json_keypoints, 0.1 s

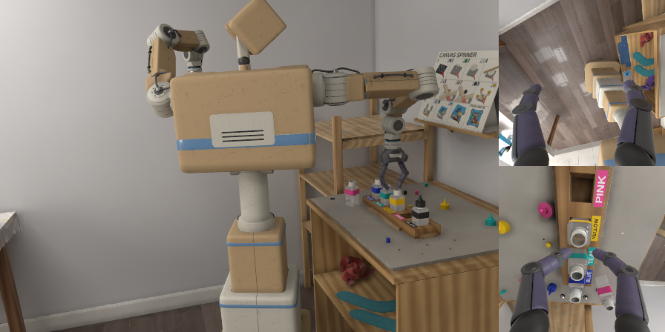R 287 -494 138, 0 0 -100, -37 93 -1, 33, tips 0 -25 146, 0 25 147. L 454 279 451, 0 0 -100, 0 -100 0, 126, tips 0 75 146, 0 -74 147. Base. Camera -1441 -236 679, 96 16 -24, 15 -99 -8
{"right": {"points": [286.2, -493.4, 257.8, 296.4, -518.5, 137.9, 277.0, -469.3, 137.6], "thumb": [0.0, -24.9, 145.8], "index": [0.0, 24.6, 146.5]}, "left": {"points": [454.7, 278.9, 570.6, 454.4, 206.1, 450.5, 454.4, 352.2, 450.8], "thumb": [0.0, 74.6, 146.0], "index": [0.0, -74.0, 146.6]}, "base": [0.0, 0.0, 0.000]}

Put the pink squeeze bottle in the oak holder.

{"right": {"points": [323.2, -459.3, 271.1, 337.4, -484.4, 151.2, 310.0, -434.3, 151.1], "thumb": [0.0, -26.6, 145.7], "index": [0.0, 26.8, 146.5]}, "left": {"points": [455.0, 279.6, 570.4, 454.9, 206.6, 450.3, 454.8, 352.7, 450.4]}, "base": [-0.1, -0.1, 0.000]}
